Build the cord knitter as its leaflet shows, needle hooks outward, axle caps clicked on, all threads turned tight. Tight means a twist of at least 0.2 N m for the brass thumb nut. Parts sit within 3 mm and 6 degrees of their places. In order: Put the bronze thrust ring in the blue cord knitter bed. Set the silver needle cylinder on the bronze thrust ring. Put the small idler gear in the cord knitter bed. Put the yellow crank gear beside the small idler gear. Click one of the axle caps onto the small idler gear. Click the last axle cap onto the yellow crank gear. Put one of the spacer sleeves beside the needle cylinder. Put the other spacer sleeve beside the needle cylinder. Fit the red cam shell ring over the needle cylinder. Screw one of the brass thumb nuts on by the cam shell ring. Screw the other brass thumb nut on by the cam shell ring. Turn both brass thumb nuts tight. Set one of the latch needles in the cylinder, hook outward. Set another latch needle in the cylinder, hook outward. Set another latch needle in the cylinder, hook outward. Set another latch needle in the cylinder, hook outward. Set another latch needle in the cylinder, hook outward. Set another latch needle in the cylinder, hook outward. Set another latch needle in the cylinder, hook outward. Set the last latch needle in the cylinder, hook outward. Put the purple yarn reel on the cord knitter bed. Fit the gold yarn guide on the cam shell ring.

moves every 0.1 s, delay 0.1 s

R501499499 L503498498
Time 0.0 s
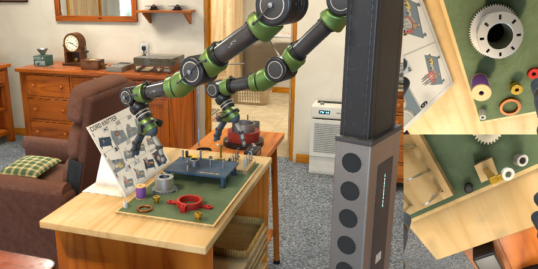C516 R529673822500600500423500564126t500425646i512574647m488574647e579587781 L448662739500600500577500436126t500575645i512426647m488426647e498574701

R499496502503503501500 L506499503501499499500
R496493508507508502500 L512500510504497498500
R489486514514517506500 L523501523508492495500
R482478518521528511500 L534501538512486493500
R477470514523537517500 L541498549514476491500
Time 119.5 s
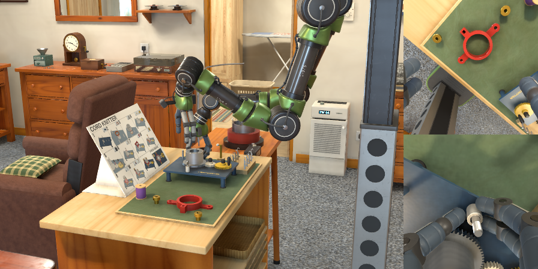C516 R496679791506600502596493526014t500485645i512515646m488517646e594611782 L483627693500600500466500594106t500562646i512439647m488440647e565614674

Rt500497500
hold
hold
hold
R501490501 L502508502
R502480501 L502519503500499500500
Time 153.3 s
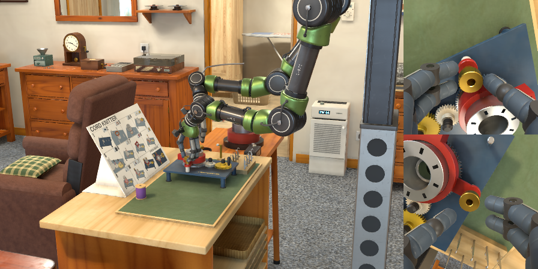C516 R497661791499599489473510596030t500476645i512523646m488523646e575600791 L484668756492599509432488572026t500522646i512479646m488479647e571614687

L500500500
hold
hold
hold
hold
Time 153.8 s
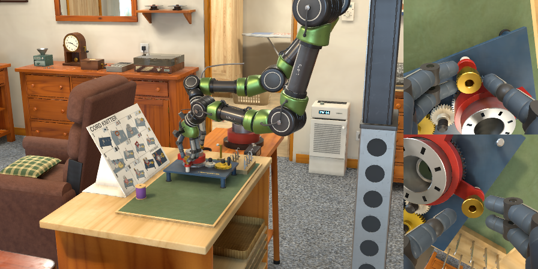C516 R497663791503599488472512595030t500476645i512523646m488523646e573598792 L484668756492599509430488571026t500522646i512479646m488479647e571614687

R501504499
R502509499t500503499i500498499m500498499
R502512498t500502500i500498500m500498500
R502511499t500503500i500498500m500498500
R501509499t500506498i500495499m500495499 L502499499
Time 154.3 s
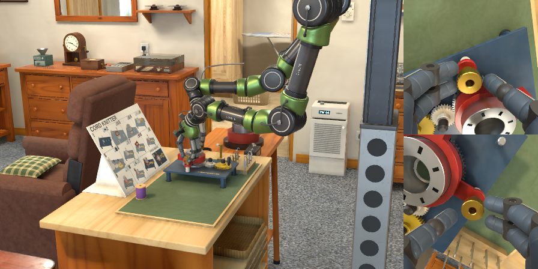C516 R497666791503599488472512595027t500478645i512522646m488522646e573598792 L484668756492599509430488571026t500522646i512479646m488479647e571614687

R501506499t500501500i500499500m500500501 Lt500496500i500503500m500504500
R501504499t500503500i500497500m500498500 Lt500495500i500504500m500505500
Rt500506498i500496499m500496499 Lt500495500m500505500
Rt500510497i500493498m500492498 Lt500500499i500504501m500505500
Rt500507498i500495499m500495499 Li500504501m500501500
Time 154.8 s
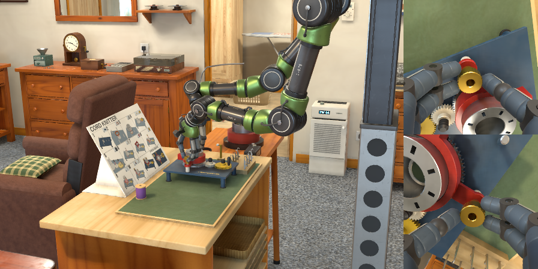C516 R497668791503599488472512595020t500482644i512519646m488519646e572598792 L484668756491599509430488571020t500520646i512482646m488482647e571614687

R501499500i500495499m500495499 Lt500496499i500501500m500502499
Rt500505499i500496499m500497499 Lt500491498i500502498m500504498
Lt500487496i500505497m500507497
R501499500500502500500 L501499500500502500500t500487495i500506497m500508497
R501499500500509500500t500506498m500496499 L502499499500509500500t500488496m500509497
R501499500500519500500t500507498i500495499 L502499499500519500500
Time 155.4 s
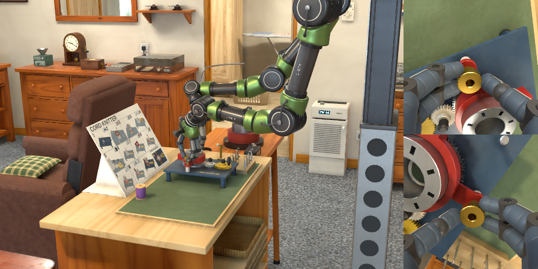C516 R497668791503599488473512595019t500482645i512518646m488518646e572598792 L484668756492599509431488571017t500518645i512484646m488483646e571614687

R501500500500533500500t500508497m500495498 L502499499500535500500
R501499500500545500500t500509497i500495498m500494498 L502499499500550500500
R502500500500556500500t500510497i500494498m500493498 L501500499500564500500
R502500500500564500500 L501500499501574500500
R502499500500569501500 L501500499501580500500
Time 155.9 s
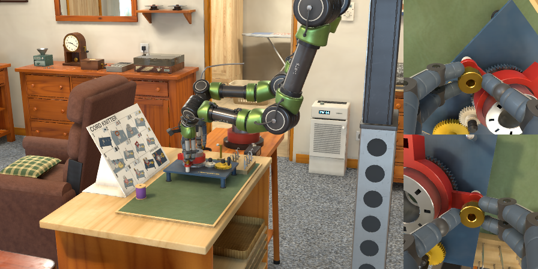C516 R497668791497599489530511595018t500482645i512517646m488517646e587607789 L484669756498599510487490599017t500519645i512485645m488484646e562611689

R502500499500572501500m500495499 L501499499502582499500
R502500499500572501500 L501499499502582499500
R502500499500572501500 L501499499501581499500
R501499499500564502500 L502499499501573498500
R501499499500552502500 L502498499500558498500
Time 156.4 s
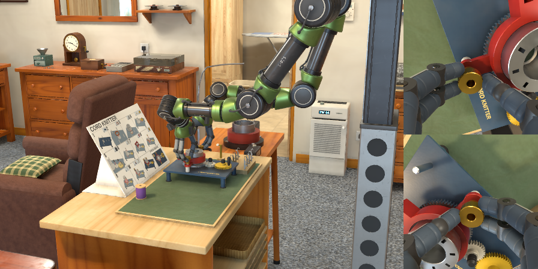C516 R497668791490599496594510532018t500482645i512516645m488517646e604614782 L484669756508599507580489560017t500519645i512485645m488484646e540598700

Rt500505498i500498499m500497499 Lt500494498i500502500m500504499
R501499499500508502500t500499500i500499500m500499500 L502499498500510499500t500501500i500501500m500501500
R502499499500482501500t500498500i500501500m500501500 L502498498500483500500t500502500i500499500m500499500
R502497499500459500500t500498500i500502500m500502500 L502497498500460500500t500503500i500498500m500498500
R501496500500442500500 L503496498500443500500
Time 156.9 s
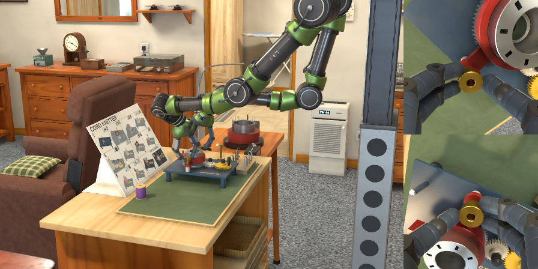C516 R497668791489599497597512523022t500479645i512518646m488518646e606614781 L484668756510599506586488549021t500521646i512483646m488482647e537595702

R500496499500431501500i500501500 L503496498501433500500i500498500
R499496500499425502500 L503496499501427500500m500499500
R499497500499422502500 L503497500501425500500
R499497500499421501500 L502498500501424500500
R499500500499421500500 L502501500502424500500
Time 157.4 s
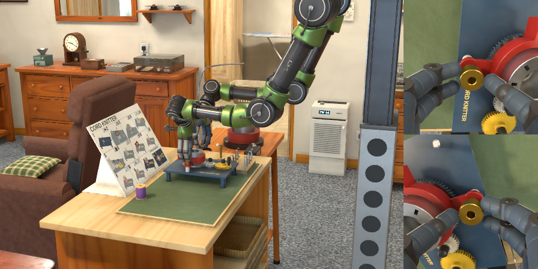C516 R497668791495599490547511588023t500479645i512519646m488519646e594610787 L484668755503599510522489597024t500523646i512481646m488481647e553607693

R499501499499427500500t500504501i500497501m500496501 L502502501502429501500t500497500i500503501m500505500
R500500498499440499500t500499501 L501501501502441501500t500499500
R501499498499460499500i500496501m500495500 L501499501502461502500i500504501
R502498499499486499500t500503499i500499500m500498499 L501499501502487501500t500497499i500501499m500501499
R501499499499513500500t500508498i500496499m500496498 L501499500501513501500t500493498i500503498m500504498
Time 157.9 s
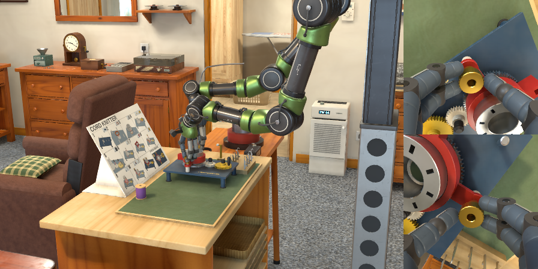C516 R497669791504599489467512594021t500478646i512517647m488517647e572598792 L484668756494599510446488583021t500522646i512484647m488483647e569613687

R501499499500540500500t500511496i500493497m500493497 L501500500500539500500t500492497i500504497m500506497
R501499499500560500500t500511496i500492496m500491496 L501499500500558500500
R502499499500572500500t500507498i500495498m500493498 L501499500500570500500t500493498i500505499
R502499499500577501500m500494498 L501498500501575500500t500492498m500506499
R502499499500578501500t500508497i500495498 L501498500501577500500t500490497i500505498m500506498
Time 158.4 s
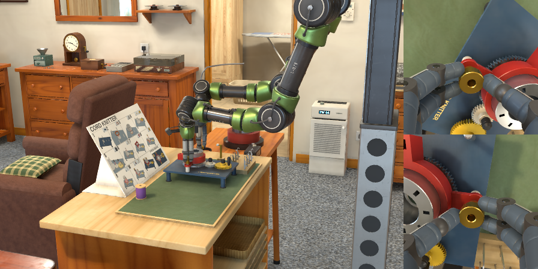C516 R497669791498599489525511596018t500481645i512516646m488516647e583605790 L484669756500599511499489599018t500520645i512485646m488485646e562611689

R502499499499577501500t500509497i500494498m500492497 L501498500501576499500t500492498i500505499m500506499
R502499499499574501500t500510497i500493498m500491497 L501498500501573499500t500491497i500506498m500506498
R502499499500570502500 L501498500501568499500t500493498i500504499m500505499
R501498499500558502500t500510496m500492497 L502498500501557499500
R500498499501544502500 L502498499500544499500
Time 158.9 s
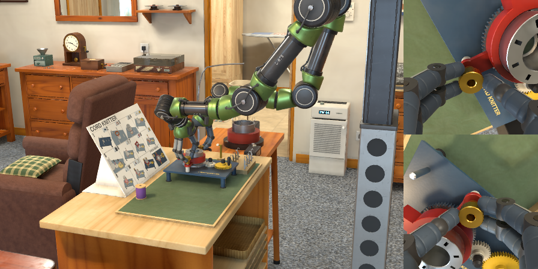C516 R497669791490599496594511531018t500481645i512516646m488516646e603613782 L484669756509599507582489557018t500520645i512485646m488485646e541599700

R500498499501527502500 L503498499500528499500m500505498
Rt500508497i500495498m500493498
R501498499500506501500t500506498i500495498m500494498
Lt500492498i500506498m500507498
Lt500492497i500508497m500509497
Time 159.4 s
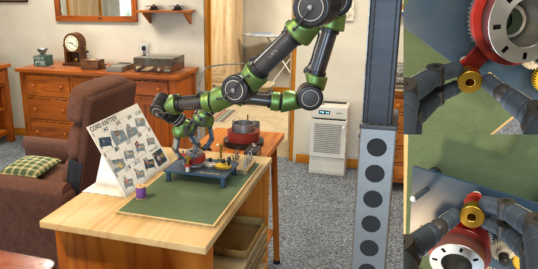C516 R497669791488599500599512501018t500482645i512517647m488517647e607615780 L484669756512599504595488528018t500519645i512484646m488484647e533590706

Lt500491497
R501498499501499500500t500505499i500496499m500495499 L502499499500498500500t500493498i500506498m500507498
R501499499501491500500t500502500i500499500m500498500 L502499499500491500500t500498499i500502499m500502499
R501499500501481500500t500499500i500501500m500501500 L502499499500480500500t500501500i500499500m500499500
R502498500500464500500t500498500i500502500m500502500 L501497498500463500500t500502500i500498500m500498500
R502496500500448500500t500498500i500502500m500503500 L501496498500448500500t500503500i500497500m500498500
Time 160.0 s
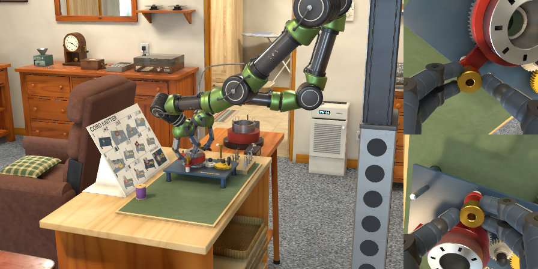C516 R497669791488599499599512511021t500480645i512518647m488517647e606614780 L484669756511599504592488538020t500520645i512482646m488482647e535594704

R501496500499435500500 L501496498500436500500t500502500
R499496500499427501500 L502496499501429500500i500499500
R499496500499423501500t500500499 L503497500501425500500
R499497500499422501500 L502497500502424500500
R499498500499421501500i500501499 L502499500502423500500
